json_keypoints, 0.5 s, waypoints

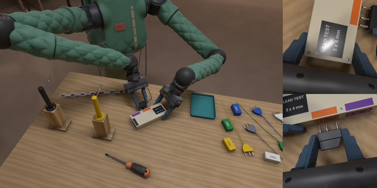R 642 -154 33, 62 0 -79, 1 -100 0, 41. L 718 -92 20, 0 -57 -82, -100 0 0, 72. Camera 1190 -439 783, -60 31 -74, 47 88 -1
{"right": {"points": [568.4, -154.4, 127.9, 642.2, -123.9, 33.4, 642.6, -184.6, 33.6]}, "left": {"points": [717.7, -23.8, 118.9, 672.3, -92.0, 19.9, 764.1, -91.7, 20.2]}}

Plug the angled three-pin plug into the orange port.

{"right": {"points": [572.2, -152.7, 127.6, 646.2, -127.1, 33.2, 646.5, -177.9, 33.4]}, "left": {"points": [718.4, -24.0, 117.4, 677.8, -92.1, 18.5, 759.5, -92.0, 18.7]}}
